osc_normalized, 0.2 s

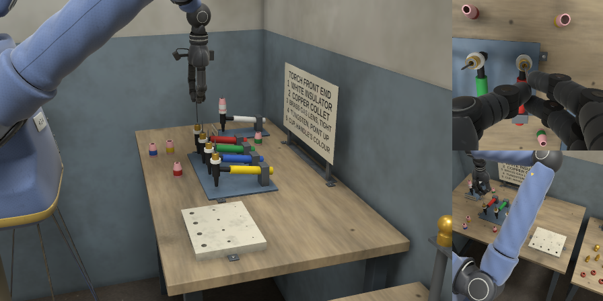R 637 117 229, -3 7 -100, 0 100 7, 0, tips 0 -7 176, 15 9 178, -15 7 178. Base. Camera 361 -1304 611, 23 90 -37, 97 -26 -2

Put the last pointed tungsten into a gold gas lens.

[-0.004, 0.003, -0.061, 0.000, 0.000, 0.000, 1.00, 0.000, 0.000, 0.000, 0.000, 0.000, 0.000, 0.000, 0.000, 0.000, 0.000, 0.000, 0.000]
